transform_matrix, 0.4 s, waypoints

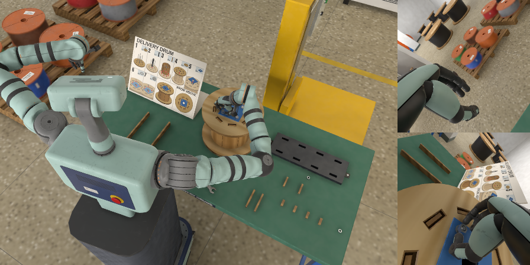R 481 -252 194, 0 -1 -100, 36 93 0, 11, tips 15 23 90, 14 56 92, 5 37 61. L 398 376 349, 0 0 -100, -41 -91 0, 27, tips 13 -20 104, 18 -59 105, 3 -59 105. Base. Camera -380 -450 1289, 54 20 -82, 33 -95 -1
right matrix: -0.932 0.362 0.000 0.481 0.362 0.932 -0.005 -0.252 -0.002 -0.005 -1.000 0.194; gripper: 0.011; thumb: 0.015 0.023 0.090; index: 0.014 0.056 0.092; middle: 0.005 0.037 0.061
left matrix: 0.913 -0.409 0.004 0.398 -0.409 -0.913 0.000 0.376 0.004 -0.001 -1.000 0.349; gripper: 0.027; thumb: 0.013 -0.020 0.104; index: 0.018 -0.059 0.105; middle: 0.003 -0.059 0.105
base: 0.000 0.000 0.000

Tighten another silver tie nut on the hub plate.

right matrix: -0.864 -0.503 0.003 0.481 -0.503 0.864 -0.005 -0.250 0.000 -0.006 -1.000 0.195; index: 0.015 0.056 0.092; middle: 0.005 0.037 0.062
left matrix: 0.913 -0.409 0.003 0.398 -0.409 -0.913 -0.002 0.376 0.003 0.000 -1.000 0.348
